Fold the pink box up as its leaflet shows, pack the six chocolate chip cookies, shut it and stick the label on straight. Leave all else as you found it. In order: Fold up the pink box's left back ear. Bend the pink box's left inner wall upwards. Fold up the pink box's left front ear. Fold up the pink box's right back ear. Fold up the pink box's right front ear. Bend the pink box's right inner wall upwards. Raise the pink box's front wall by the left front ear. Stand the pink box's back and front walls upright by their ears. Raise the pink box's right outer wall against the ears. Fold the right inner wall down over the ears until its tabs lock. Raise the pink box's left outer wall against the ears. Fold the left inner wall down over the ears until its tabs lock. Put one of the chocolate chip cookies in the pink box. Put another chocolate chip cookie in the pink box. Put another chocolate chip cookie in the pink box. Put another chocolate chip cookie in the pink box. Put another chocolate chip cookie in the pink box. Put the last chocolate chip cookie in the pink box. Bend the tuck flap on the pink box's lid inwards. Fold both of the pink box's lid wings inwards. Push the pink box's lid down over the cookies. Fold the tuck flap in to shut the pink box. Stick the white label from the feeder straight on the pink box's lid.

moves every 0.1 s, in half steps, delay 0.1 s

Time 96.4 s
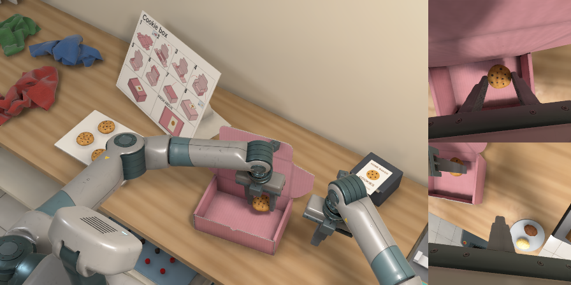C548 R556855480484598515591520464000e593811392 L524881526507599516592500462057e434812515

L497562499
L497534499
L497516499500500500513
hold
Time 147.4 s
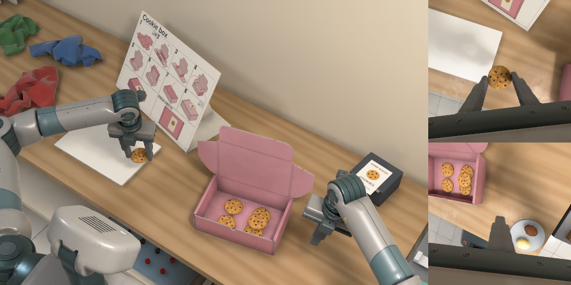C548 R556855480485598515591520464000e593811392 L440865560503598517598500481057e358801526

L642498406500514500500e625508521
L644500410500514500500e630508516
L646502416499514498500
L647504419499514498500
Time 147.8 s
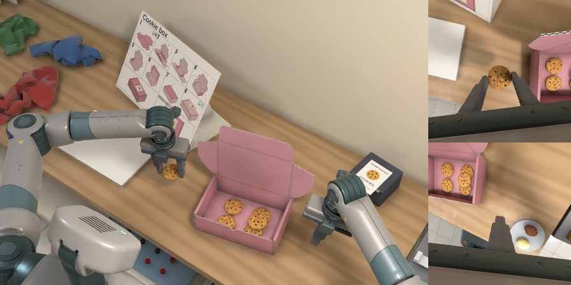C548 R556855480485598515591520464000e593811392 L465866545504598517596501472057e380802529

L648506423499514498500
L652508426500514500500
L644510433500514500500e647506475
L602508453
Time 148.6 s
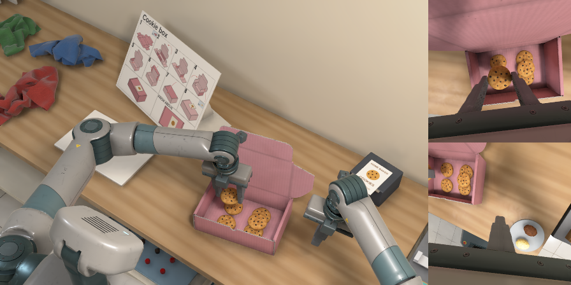C548 R556855480484598515591520464000e593811392 L501868528506598516592500461057e412804526

hold
hold
hold
L496498500
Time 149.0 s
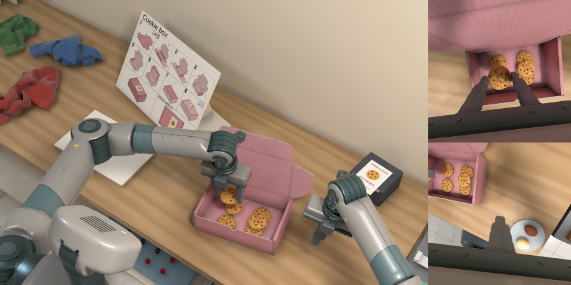C548 R556855480484598515591520464000e593811392 L501868527507598516592500461057e412805525

hold
hold
hold
hold
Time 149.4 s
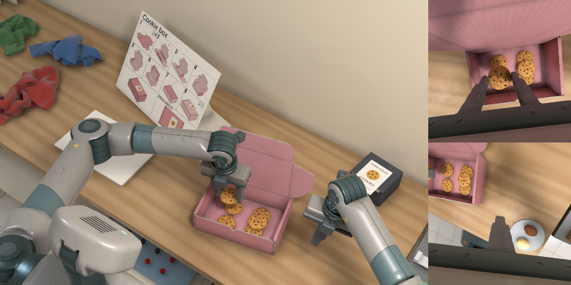C548 R556855480484598515591520464000e593811392 L501868528507598516592500461057e412805526

L497536499
L497574499
L497600497
L497594499
L497574499
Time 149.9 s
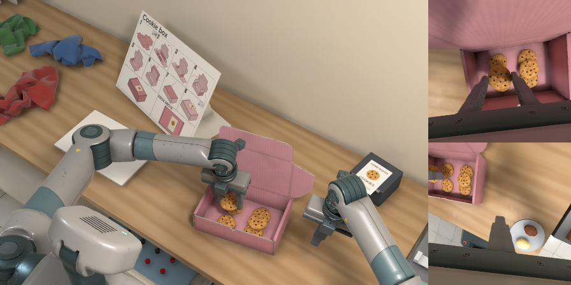C548 R556855480484598515591520464000e593811392 L501880528506599516592500461057e412813524

L497554497
L497530499
L497514499500500500513e504502499
hold
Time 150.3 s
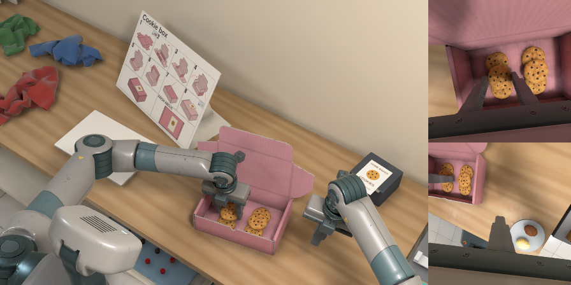C548 R556855480484598515591520464000e593811392 L501890527507598516592500461059e412817523

hold
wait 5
L496498500
hold
hold
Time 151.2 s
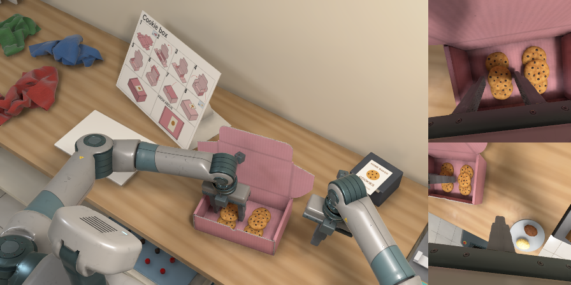C548 R556855480484598515591520464000e593811392 L501890528506598516592500461070e412816523

hold
L497466497
L495432498
L489398498
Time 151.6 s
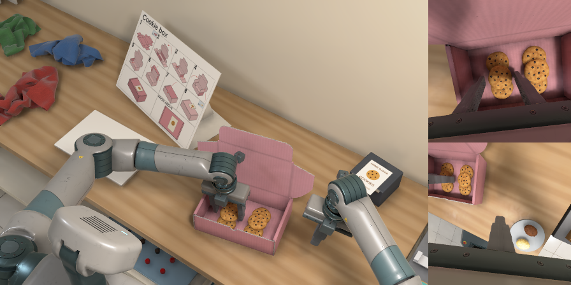C548 R556855480484598515591520464000e593811392 L501886527506598516592500461070e411814524

L478384498
L457384493
L443390491e454442519
L452426492e463458514
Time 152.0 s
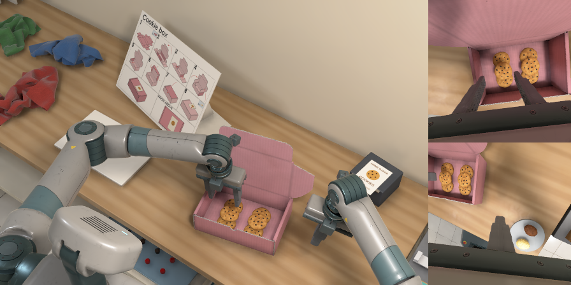C548 R556855480484598515591520464000e593811392 L495866527507598516592500461070e406804527

hold
L490492497
hold
hold
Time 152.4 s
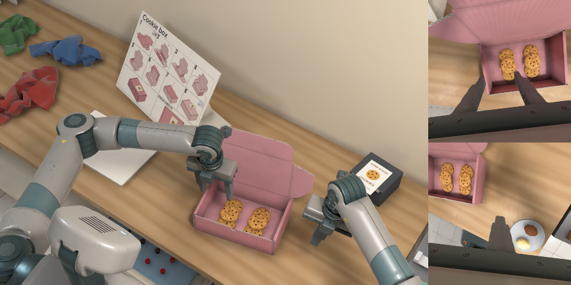C548 R556855480484598515591520464000e593811392 L492862526507598516592500461070e404801528

R507472523496530500500 L498456501499530503500
R515446546491560499514 L501412502498560505496
R520426570487582499508 L502376506496584508500
R516426577487588499507 L504372505495588510494
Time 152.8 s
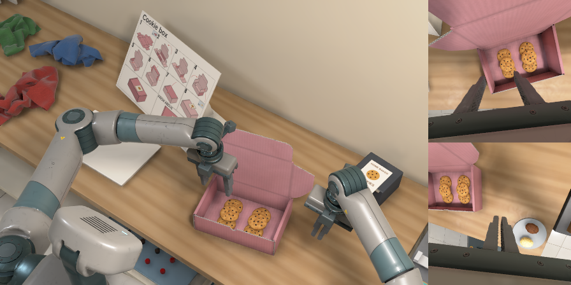C548 R559848486488598514578518439006e592807400 L493850527508599513578502438066e403794528

R508434585487590499500e471438600 L508374510495588510500
R501442587487590499508e465428601 L516376513495590510496
R490452593487590499500e458416603 L527382522495590510500
R483460596489588498508e446424608 L540388532496590512496
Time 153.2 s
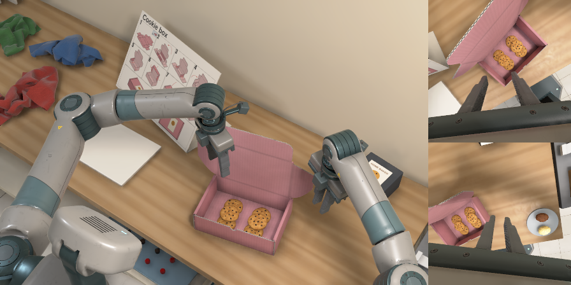C548 R560839499494599510541512410022e588799412 L495832529507600507541503409057e406784528

R478470600489588498500e434440614 L556408547498590511500
R480478601489588498508 L569426559497588510496
R486496595489586498500 L570458568496584508500
R497510582490576497507 L561484567498574507496
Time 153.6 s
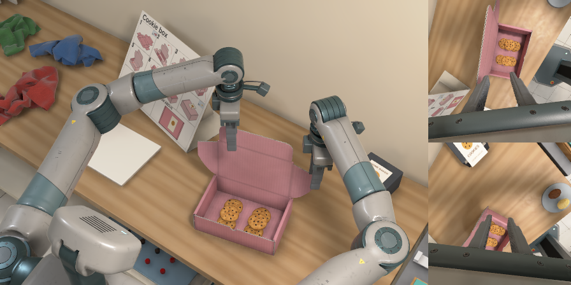C548 R557834519499600502483502401038e574787436 L507815539502600500483500401049e425771521

R501514553495552498500 L539500547501550504500
hold
hold
R497498497
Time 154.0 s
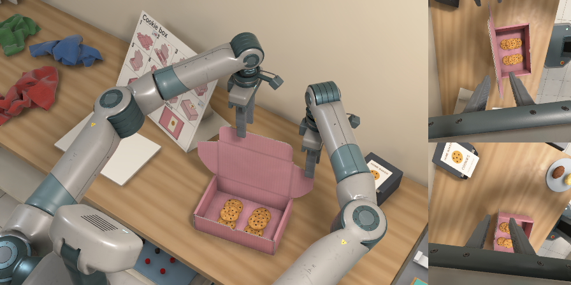C548 R557836526500600500461500408045e568786443 L512815545500600499462499408045e434769517

L496500500502500499500
hold
hold
hold
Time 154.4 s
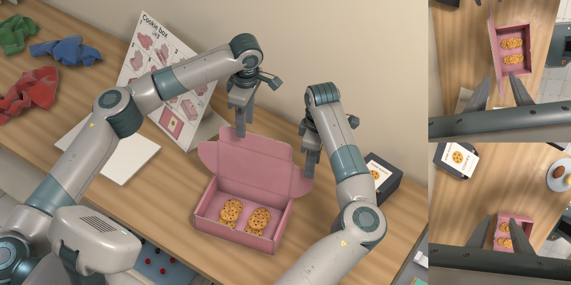C548 R557836526500600500462500408045e568786443 L512816545500600500461500408045e434770517

hold
R495496498
R494496500
hold
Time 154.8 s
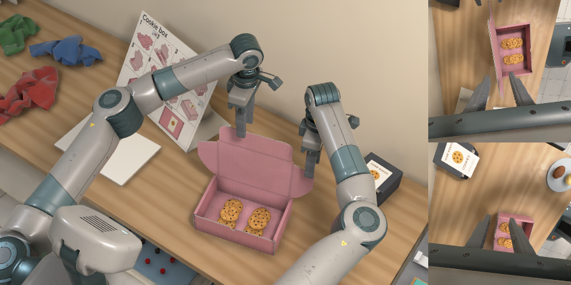C548 R557836526500600500462500408045e568786443 L512816545500600500462500408045e434770517

hold
hold
hold
L497504497
L496514500
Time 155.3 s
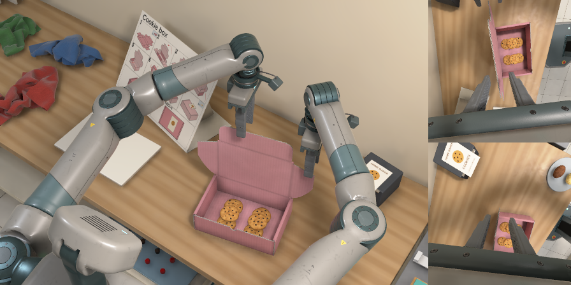C548 R557836526500600500462500408045e567786443 L512816545500600500462500408045e434770517

L496538500
L496560501e498534507
L497574499e499540509
L497570499500500500494
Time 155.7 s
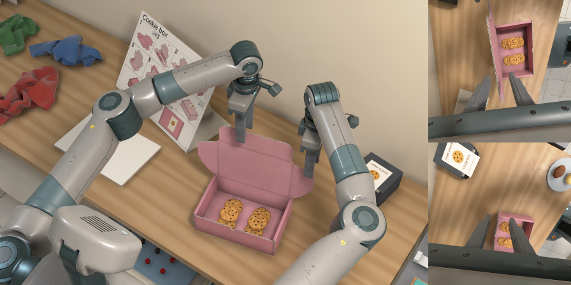C548 R557836526500600500462500408045e567786443 L512825546500600500462500408045e432775518

L497546497
L497522497
hold
L497498497500500500468
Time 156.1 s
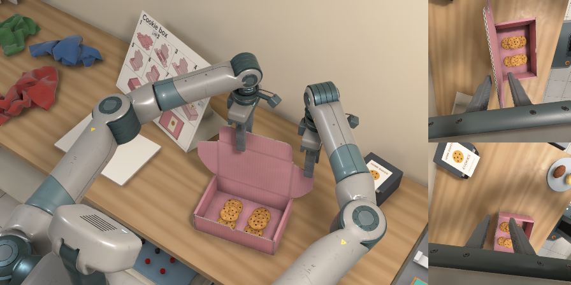C548 R557836526500600500462500408045e567786443 L512831546500600500462500408039e431778519

L497498497502500499500
L497500497506500498491
L496504495515500494500
L495508493526500488500
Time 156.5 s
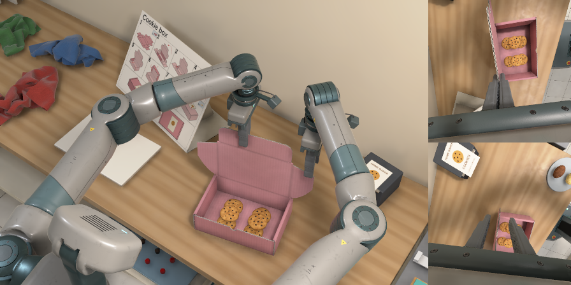C548 R557836526500600500462500408045e567786443 L512831545501600503461503408002e430778520

L495510491535500485500
L494512489544500481500
L492516490552500478500
L491518488559500476500
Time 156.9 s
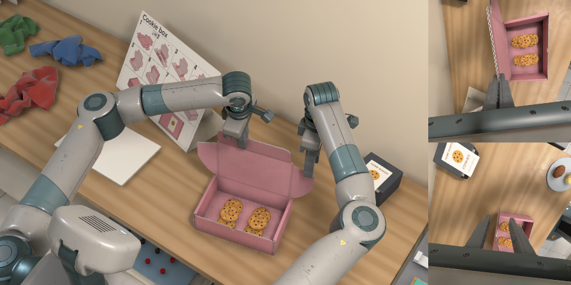C548 R556836526500600500462500408045e567786443 L511831544510597524463525411002e422779523

L491522488563500474500
L491524488565500474500e466520511
L494526489565500474500e483526506
L495526491563502474500e497542503
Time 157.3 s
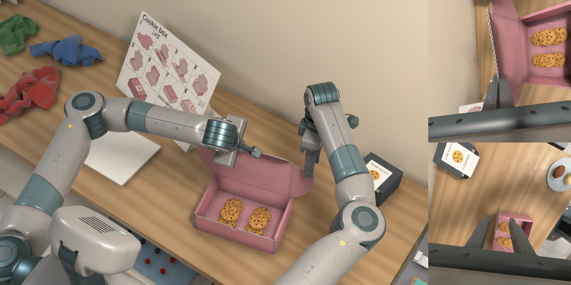C548 R557836526500600500462500408045e567786443 L510832542526573563472568432002e412781526

L495526491561502475500e511554500
L495528493559502476500
L495528493559500476500
L496526495554500478500
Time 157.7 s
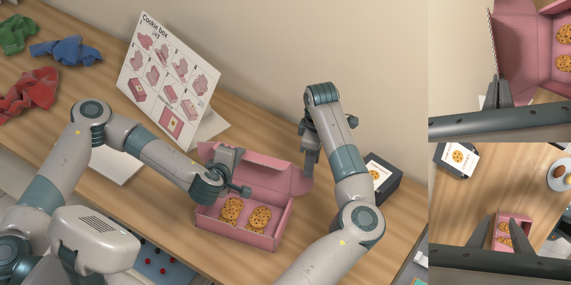C548 R557836526500600500462500408045e567786443 L509835540536536586486593467002e415791526

L497520497534500487500e522536492
L497514499506500498514
L498504501480498510508
L497492499463498516533
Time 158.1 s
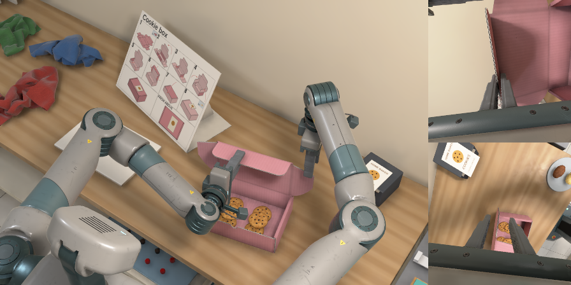C548 R557836526500600500462500408045e567786443 L509837540538523590491597479016e418795525

L486466475461500517500
L473452446463500514516
L454440430464502513500
L436444438461500517500e462442508
